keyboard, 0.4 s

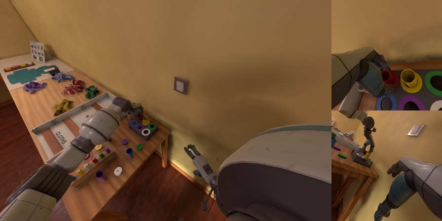R 151 669 261, -21 82 54, -30 -58 76, 119, tips 21 -14 152, 30 130 154, 6 130 154. L -215 662 613, 5 100 0, -15 0 -99, 41, tips 21 -27 153, 34 -88 155, 9 -88 154. Camera 742, 0 70 71, 100 0 0

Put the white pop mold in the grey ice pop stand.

L> r13 thumb 0 -2 0 index -1 1 0
